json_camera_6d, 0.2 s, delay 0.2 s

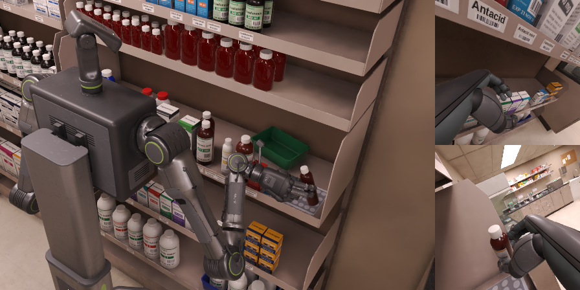R 304 141 1477, 88 23 41, 31 35 -88, 34, tips 18 27 148, 27 79 149, 7 79 149, -12 51 67, -26 50 60. L -336 142 1891, 58 81 -12, -69 40 -60, 44, tips 18 -25 148, 28 -86 149, 8 -87 149, -12 -48 78, -25 -46 71. Camera 2189, 4 -81 -59
{"right": {"position": [0.304, 0.141, 1.477], "rotation": [0.348, -0.906, -0.240, 0.314, 0.354, -0.881], "gripper": 0.034, "thumb": [0.018, 0.027, 0.148], "index": [0.027, 0.079, 0.149], "middle": [0.007, 0.079, 0.149], "ring": [-0.012, 0.051, 0.067], "little": [-0.026, 0.050, 0.060]}, "left": {"position": [-0.336, 0.142, 1.891], "rotation": [0.436, -0.429, -0.791, -0.692, 0.403, -0.599], "gripper": 0.044, "thumb": [0.018, -0.025, 0.148], "index": [0.028, -0.086, 0.149], "middle": [0.008, -0.087, 0.149], "ring": [-0.012, -0.048, 0.078], "little": [-0.025, -0.046, 0.071]}}

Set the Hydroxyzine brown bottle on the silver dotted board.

{"right": {"position": [0.332, 0.113, 1.528], "rotation": [0.358, -0.921, -0.153, 0.621, 0.357, -0.698], "gripper": 0.020, "thumb": [0.020, 0.048, 0.143], "index": [0.026, 0.066, 0.146], "middle": [0.007, 0.072, 0.146], "ring": [-0.012, 0.051, 0.066], "little": [-0.025, 0.049, 0.061]}, "left": {"position": [-0.337, 0.142, 1.890], "rotation": [0.435, -0.428, -0.792, -0.692, 0.404, -0.598], "gripper": 0.044, "thumb": [0.018, -0.024, 0.148], "index": [0.028, -0.086, 0.149], "middle": [0.008, -0.086, 0.150], "ring": [-0.012, -0.048, 0.078], "little": [-0.025, -0.046, 0.071]}}
